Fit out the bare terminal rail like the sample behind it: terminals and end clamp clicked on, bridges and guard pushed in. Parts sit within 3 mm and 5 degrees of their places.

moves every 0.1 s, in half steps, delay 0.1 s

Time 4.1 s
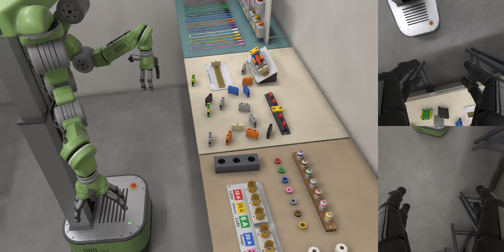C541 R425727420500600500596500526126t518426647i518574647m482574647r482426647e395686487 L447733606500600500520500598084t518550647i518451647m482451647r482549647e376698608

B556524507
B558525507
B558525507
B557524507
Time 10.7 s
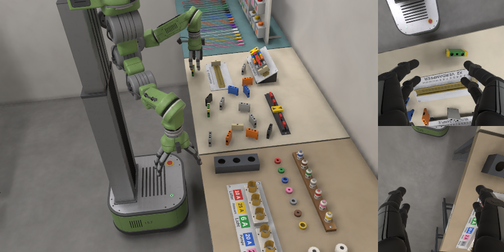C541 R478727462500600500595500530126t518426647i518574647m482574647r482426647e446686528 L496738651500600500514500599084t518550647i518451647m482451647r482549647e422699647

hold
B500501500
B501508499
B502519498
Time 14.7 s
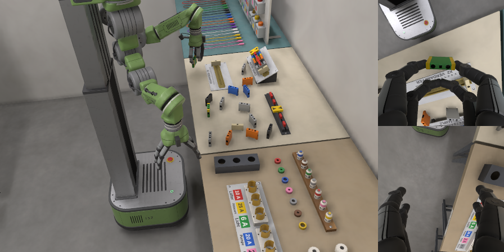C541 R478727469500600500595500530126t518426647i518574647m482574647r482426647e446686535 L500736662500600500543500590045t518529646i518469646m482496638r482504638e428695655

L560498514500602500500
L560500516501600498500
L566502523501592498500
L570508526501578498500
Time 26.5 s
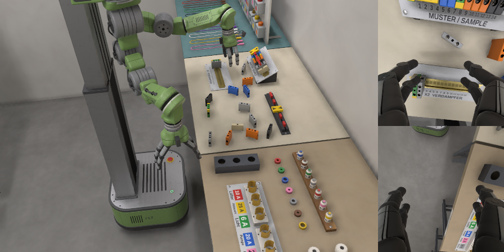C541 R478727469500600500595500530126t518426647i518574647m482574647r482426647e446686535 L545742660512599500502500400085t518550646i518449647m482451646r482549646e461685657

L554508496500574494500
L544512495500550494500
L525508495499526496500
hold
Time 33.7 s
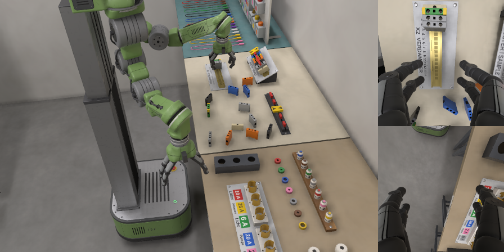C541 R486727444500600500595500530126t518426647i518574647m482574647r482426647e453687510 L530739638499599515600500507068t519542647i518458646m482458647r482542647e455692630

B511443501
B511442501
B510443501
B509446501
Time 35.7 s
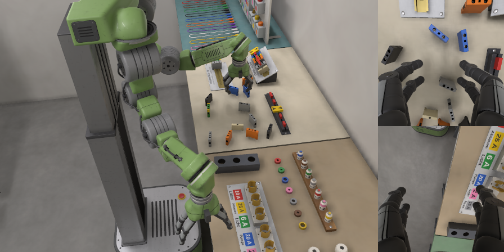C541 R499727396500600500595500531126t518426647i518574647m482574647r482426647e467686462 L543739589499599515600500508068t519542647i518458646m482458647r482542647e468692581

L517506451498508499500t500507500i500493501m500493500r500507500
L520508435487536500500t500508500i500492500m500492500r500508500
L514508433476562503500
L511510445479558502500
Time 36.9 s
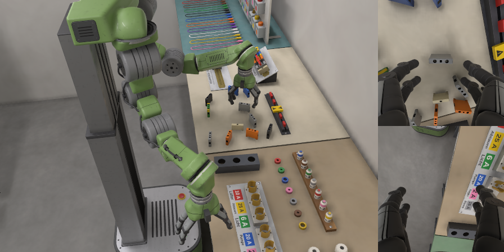C541 R499727396500600500595500531126t518426647i518574647m482574647r482426647e467687462 L548749570500600500594500465073t519544647i518455647m482455647r482544647e472694579

L498530499i500512500m500512500r500488500
L497520501t500494500i500512500m500512500r500488500
Lt500491500i500512500m500512500r500488500
L497502503t500488500i500512500m500512500r500488500
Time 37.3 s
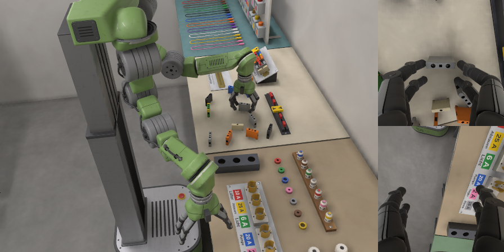C541 R500727396500600500595500531126t518426647i518574647m482574647r482426647e467687462 L548752570500600500594500465051t519535647i518468647m482468647r482532647e472696579

Lt500491500i500512500m500512500r500488500
L497500501t500490497i500515496m500512496r500488496
Lt500471488i500542481m500535482r500465482
L499496502t499454475i500560458m500549462r500451462
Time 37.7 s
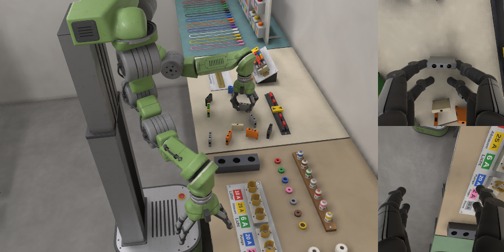C541 R499727396500600500595500531126t518426647i518574647m482574647r482426647e467687462 L548752570500600500594500465046t519532647i518470647m482489641r482511641e472696579

L499472502t499450470i500562451m500542464r500458464
L496444505t500449469i500565448m500538469r500462469
L491428522500498500500t501450470m500537470r500463470
L486426546500494500500
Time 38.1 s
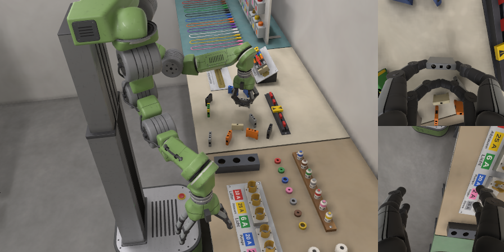C541 R500727396500600500595500531126t518426647i518574647m482574647r482426647e467686462 L548742572501600500594499465045t518530646i518470647m482496638r482504638e471693579

L476452576500490500500m500537468r500462468
L470482604499486502500
L466498617501484503500
L466500617502482501500
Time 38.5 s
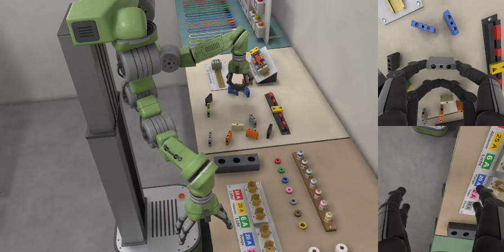C541 R499727396500600500595500531126t518426647i518574647m482574647r482426647e467686462 L542736592501600500597499475045t518530646i518470647m482495638r482504639e467690584

L466502617502480501500
L466500617502480501500
L464500617502480501500
L466500617500480500500
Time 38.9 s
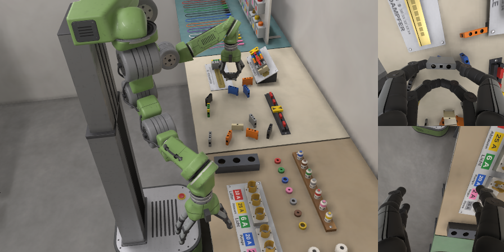C541 R500727396500600500595500531126t518426647i518574647m482574647r482426647e467686462 L535736621501600500600499491045t518530646i518470647m482495638r482504639e465690589

L466500617499482502500
L466498617502482501500
L466498617502484501500
L465504613502486501500
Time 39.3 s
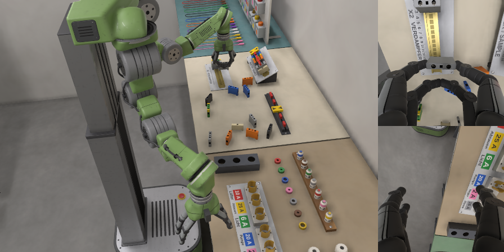C541 R500727396500600500595500531126t518426647i518574647m482574647r482426647e467686462 L529736643500600499600500503045t518530646i518470647m482495638r482504639e468688598

L470522597502488501500
L477544575502492501500
L487552542503496499500
L496548513
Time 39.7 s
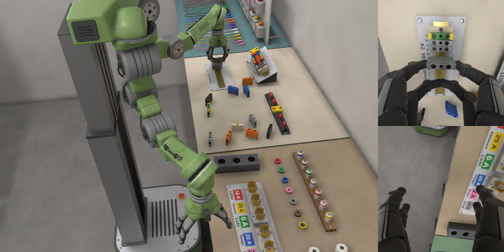C541 R500727396500600500595500531126t518426647i518574647m482574647r482426647e467686462 L524744659500600499600500509045t518530646i518470647m482495638r482504639e470690605

L500528500
L499508497502500501500
hold
hold
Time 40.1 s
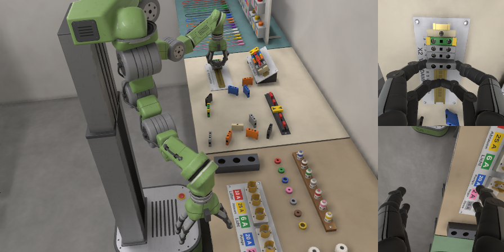C541 R499727396500600500595500531126t518426647i518574647m482574647r482426647e467686462 L524748659500600500600500509045t518530646i518470647m482495638r482504639e470692605

L497502501
L497506501500498500500
L497510501
L497512503
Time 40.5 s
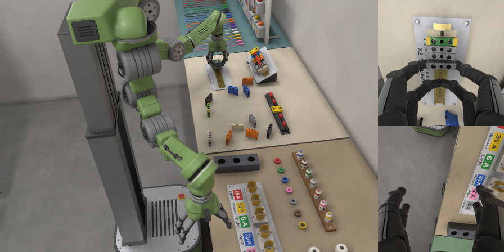C541 R500727396500600500595500531126t518426647i518574647m482574647r482426647e467687462 L524749659500600500599500510045t518530646i518470647m482495638r482504639e470692605

L497512501
L498512499
L496516499
L496520499t500451472i499566447
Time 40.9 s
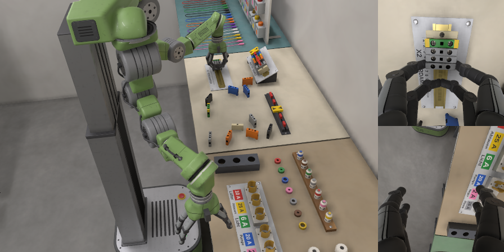C541 R499727396500600500595500531126t518426647i518574647m482574647r482426647e467686462 L524751660500600500600500510045t518529645i518469646m482495638r482504639e470693605

L495526496
L495530496t500453474i499566448
Lt500451472i500565453
L495528496
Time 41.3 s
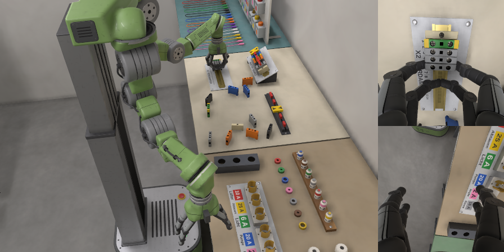C541 R499727395500600501595500531126t518426647i518574647m482574647r482426647e467687462 L524752660501600502599499510045t518528644i518468644m482495638r482504639e470694605

hold
hold
L496512499497500501500t501461483i500555471m500531478r500469478
L497500501500500500500t500486496i500522495m500512494r500488494
L499498504t500501500i500500501m500501500r500499500
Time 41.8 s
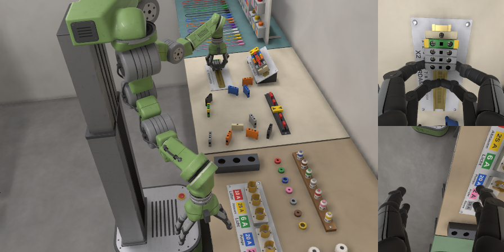C541 R499727396500600500595500531126t518426647i518574647m482574647r482426647e467687462 L524752660501600503600499510046t518529644i518468645m482495639r482505640e469694604

L499494502i500499500m500500499r500500499
Re500502500 L498470499t500501499m500499499r500501499e501480503
L501448490498504499500t500502499i500500499m500499499r500501499
L510448453498514499500t500506501i500496500m500493502r500508502
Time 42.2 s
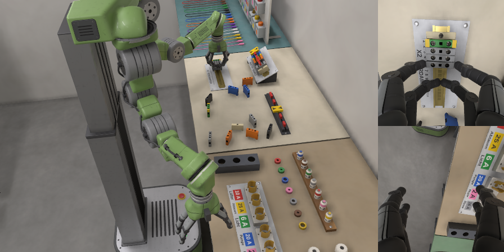C541 R500726396500600500595500531126t518426647i518574647m482574647r482426647e467687462 L525746659501600502600499509050t518531643i518466645m482492639r482507639e469691604

L519466412498526499500t500513502i500489501m500477505r500523505
L526482389499536502500t501517502i500484501m500466506r500534506
L528494383499542502500t501516501i500484501m500468504r500532504
L528500381497544501500t501509501i500491501m500479502r500522502
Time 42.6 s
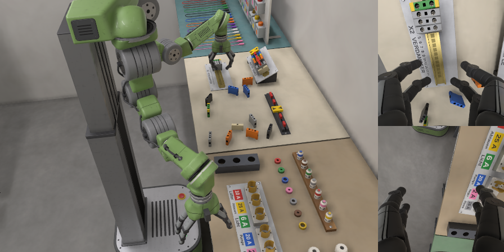C541 R499727396500600500595500531126t518426647i518574647m482574647r482426647e467687462 L530741637501600502599500484083t518549646i518450646m482462646r482538646e466690594

L528502383496546501500t500502501i500497501m500489501
L528500387496542501500t500498500i500502500r500505500
L525502397497534501500i500503500
L521508419498522499500m500499500
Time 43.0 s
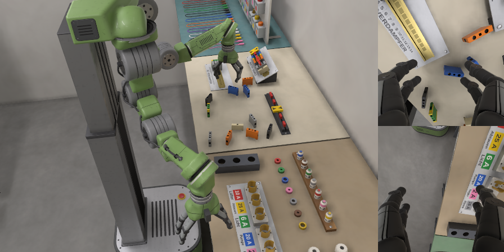C541 R500727396500600500595500531126t518426647i518574647m482574647r482426647e467687462 L536742611500600501588501453086t519550646i518449647m482451647r482549647e464690587

L515512446498512499500
L506510473
Lm500499500
L497500501498500499500
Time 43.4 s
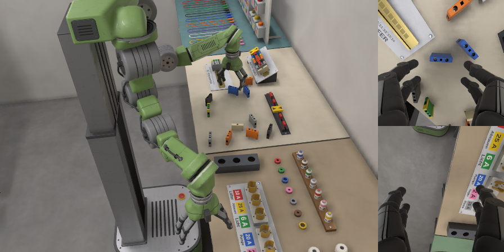C541 R500727396500600500595500531126t518426647i518574647m482574647r482426647e467687462 L538743605500600501587501450085t519550646i518449647m482451647r482549646e464691586

hold
L497502501t500497501i500502500m500502500r500497500
L498520499498502499500t500491501i500508500m500508500r500491500
L497538501498504499500t500488500i500512500m500511500r500488500
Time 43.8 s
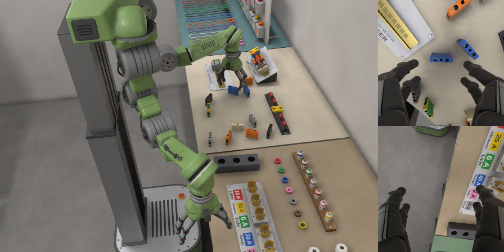C541 R499727396500600500595500531126t518426647i518574647m482574647r482426647e467687462 L538746605500600499586500449074t519544647i518454647m482455647r482544646e464692586

L497540501i500512500m500511500r500488500
L497532501t500495500i500512500m500512500r500488500
L497518501t500492500i500512500m500512500r500488500
L497508501t500489500i500512500m500512500r500488500
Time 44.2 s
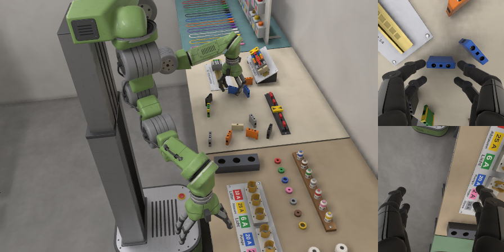C541 R500727396500600500595500531126t518426647i518574647m482574647r482426647e467687462 L538752605500600499586500449050t519534647i518468647m482469647r482529647e464695586

Lt500488500i500512500m500513500r500488500
Lt500491498i500513497m500512497r500489497
Lt500472489i500541481m500535482r500466483
Lt500456476i500560459m500550462r500451463
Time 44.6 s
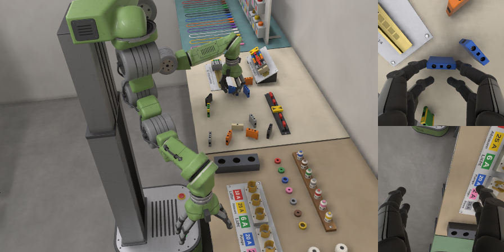C541 R500727396500600500595500531126t518426647i518574647m482574647r482426647e467687462 L538752605500600499586500449046t519531647i518470647m482495639r482505639e463695586

Lt500451471i500563450m500543462r500457462
Lt500449469i500565448m500538468r500462468
L497484501t500450470m500537469r500462469
L497458501
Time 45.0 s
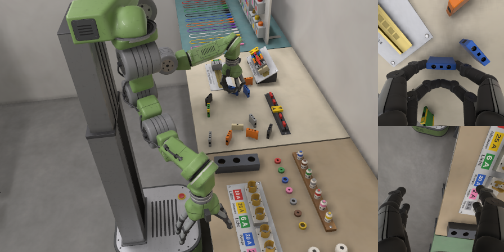C541 R500727396500600500595500531126t518426647i518574647m482574647r482426647e467687462 L538751605500600499586500449045t519530646i518470647m482495638r482504638e463695586

L496434511500496500500
L491422531500488500500
L482436559500478500500
L474468590500466500500
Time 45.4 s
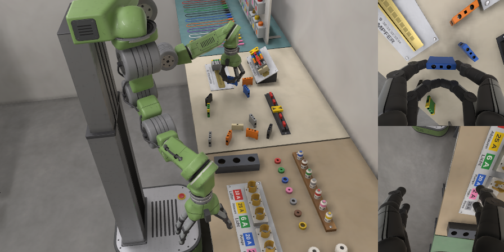C541 R499727396500600500595500531126t518426647i518574647m482574647r482426647e467687462 L536737612501600500590499457045t519530646i518470647m482495638r482504639e464689588

L468494610499460502500
L468500618499456502500
L468500618502456501500
L466500617502458501500
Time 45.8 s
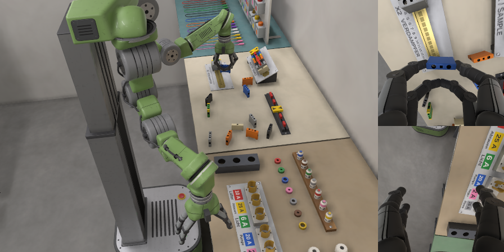C541 R500727396500600500595500531126t518426647i518574647m482574647r482426647e467687462 L530736637500600499599500488045t519530646i518470647m482495638r482504639e467688595

L468514603502464501500
L474534586502472501500
L482548557502482501500
L492552525
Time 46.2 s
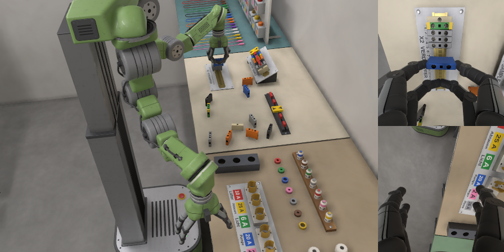C541 R499727396500600500595500531126t518426647i518574647m482574647r482426647e467687462 L524744656500600499600501510045t519530646i518470647m482495638r482504639e470690603

L499540504
hold
L499502497503500499500
hold
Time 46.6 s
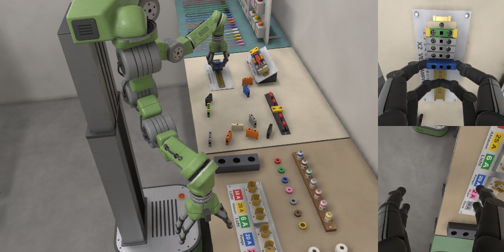C541 R500727396500600500595500531126t518426647i518574647m482574647r482426647e467687462 L524748656500600500600500510045t519530646i518470647m482495638r482504639e469692603

L498500499
hold
hold
L497502503
L496506505
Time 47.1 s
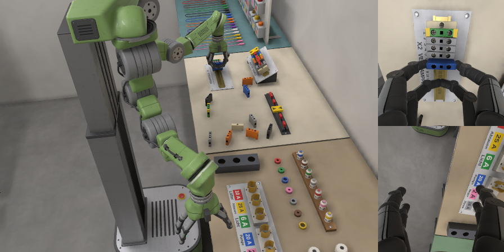C541 R500727396500600500595500531126t518426647i518574647m482574647r482426647e467687462 L524748656500600500600500510045t519530646i518470647m482495638r482504639e469692603

L497510503
L497512503
L499512502
L497514501
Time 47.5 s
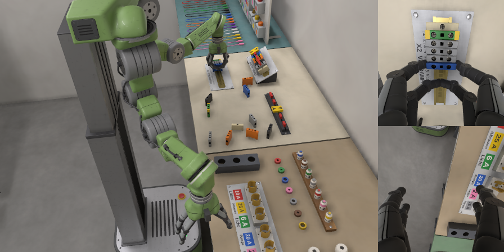C541 R499727396500600500595500531126t518426647i518574647m482574647r482426647e467687462 L524751657500600500600500510045t519529646i518469646m482495638r482504639e469693603

L498514499
L496520499t499452472i501566448m500538468r500462467
L494526498
L494530498t500454474i501567448
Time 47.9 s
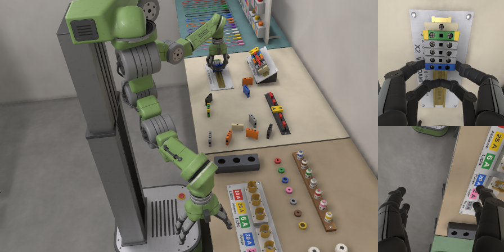C541 R499727396500600500595500531126t518426647i518574647m482574647r482426647e467687462 L524752657501600501600499510045t518528644i518468645m482495639r482504639e469694603

Lt501453473i500567451
L493528496
hold
hold
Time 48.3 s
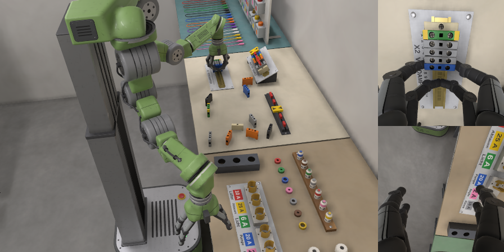C541 R499727395500600501595500531126t518426647i518574647m482574647r482426647e467687462 L525752657501600503600499509045t519528643i518467644m482495639r482504639e469695603

L496512501497500501500t500474490i500542484m500523486r500478486
L497500503500500500500t499500500i500501501m500501500r500499500
L499498504t500501500i500499500m500499500r500501500
L499494502t500501500
L497472501t500501500i500500499m500500499r500500499
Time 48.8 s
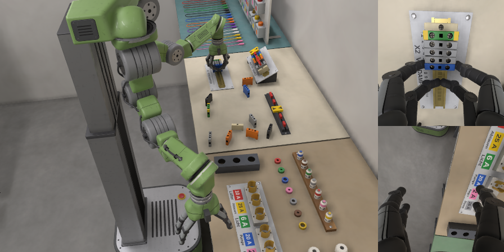C541 R500727396500600500595500531126t518426647i518574647m482574647r482426647e467687462 L525752657501600503600499509050t519530644i518465645m482493640r482506640e469694602

L500452494498504499500t500502500i500499500m500499500r500501500
L516450463498520499500t500510501i500492501m500484504r500516504
L531462432500540500500t500516502i500486501m500470506r500531506
L541480414499560502500t500519502i500483501m500465505r500536505
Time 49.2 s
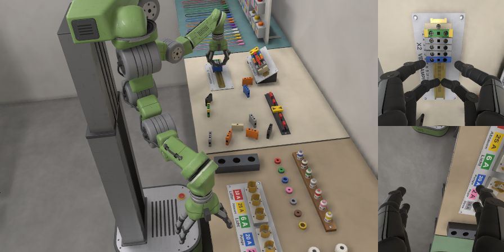C541 R499727396500600500595500531126t518426647i518574647m482574647r482426647e467687462 L527743652501600502600499499062t519537645i518460646m482484642r482515642e469691600

L545492407497572501500m500473503r500527503
L546498405497578501500t500505501i500495501r500516501
L545500409497582501500t500499500i500501500m500493500
L546500412497582501500i500503500
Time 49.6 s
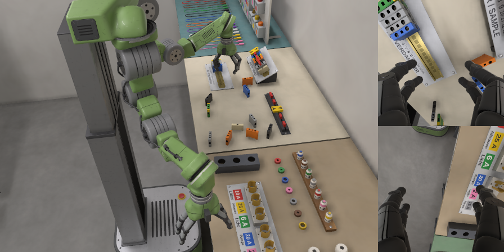C541 R500727396500600500595500531126t518426647i518574647m482574647r482426647e467687462 L538741629501600501580500440089t519551647i518447647m482452647r482548647e470689594

L548500412497580501500i500504500m500498500
L547500416498568499500i500502500r500501500
L544502424498554499500
L534506444498536499500
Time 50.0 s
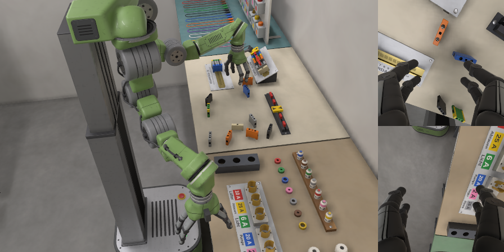C541 R500727396500600500595500531126t518426647i518574647m482574647r482426647e467687462 L549741611500600501539501408085t519550646i518450647m482450647r482549647e475687590

L523512461498520499500
L510508480
L501502496
hold
